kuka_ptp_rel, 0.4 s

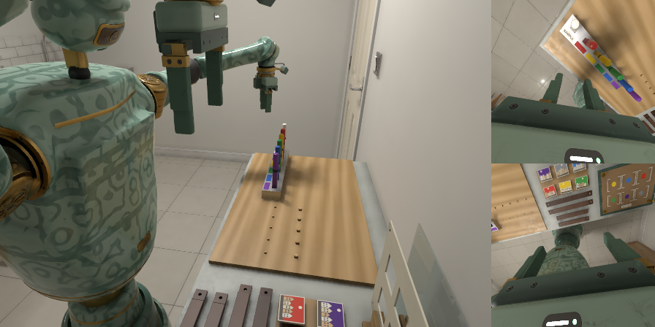R joints 149 36 -96 98 -97 136 -165, 377 -164 478, 0 0 -100, 0 -100 0, 110. L joints 77 95 -56 82 137 -129 -115, 347 644 253, 1 -1 -100, 51 -86 1, 40. Torso joints 300. Base. Camera 512 -542 590, -18 88 -43, 98 20 -1

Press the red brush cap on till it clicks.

END
